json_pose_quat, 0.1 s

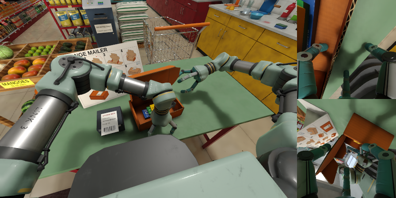R 496 -301 137, 1 91 -41, -100 1 0, 88, tips 0 -52 147, 46 26 147, -45 26 146. L 315 -137 22, -9 -1 -100, -50 -87 5, 103, tips 0 59 147, 51 -30 146, -51 -30 146. Base. Camera 99 -21 548, 62 -16 -77, -25 -97 0
{"right": {"position": [0.496, -0.301, 0.137], "rotation": [0.387, -0.591, 0.594, 0.383], "gripper": 0.088, "thumb": [0.000, -0.052, 0.147], "index": [0.046, 0.026, 0.147], "middle": [-0.045, 0.026, 0.146]}, "left": {"position": [0.315, -0.137, 0.022], "rotation": [0.017, 0.965, -0.259, -0.044], "gripper": 0.103, "thumb": [0.000, 0.059, 0.147], "index": [0.051, -0.030, 0.146], "middle": [-0.051, -0.030, 0.146]}, "base": [0.000, 0.000, 0.000]}

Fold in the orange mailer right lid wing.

{"right": {"position": [0.463, -0.298, 0.135], "rotation": [0.381, -0.600, 0.585, 0.390], "middle": [-0.044, 0.026, 0.146]}, "left": {"position": [0.307, -0.135, 0.009], "rotation": [0.022, 0.961, -0.261, -0.084], "gripper": 0.082, "thumb": [0.000, 0.059, 0.146], "index": [0.024, -0.012, 0.145]}}
